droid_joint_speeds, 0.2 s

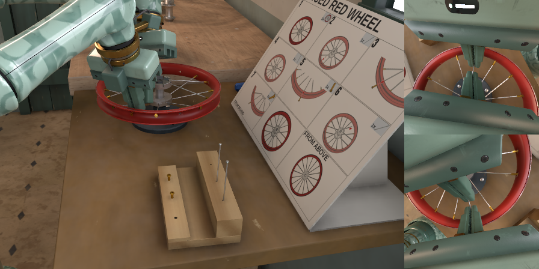R joints 91 -4 -67 71 -140 107 133, 537 132 76, 4 34 -94, 99 -11 0, 3. L joints 90 51 -70 106 -114 91 104, 541 168 79, 14 -43 -89, -96 15 -22, 0. Torso joints 223. Base. Camera 806 -490 406, -19 84 -50, 97 24 3

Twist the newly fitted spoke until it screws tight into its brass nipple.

[0.00, 0.00, 0.00, 0.00, 0.00, 0.00, 0.00, 1.00, -0.40, 0.39, 0.21, 0.71, -0.42, -0.91, 0.13, 1.00, 0.000, 0.000, 0.000, 0.00]
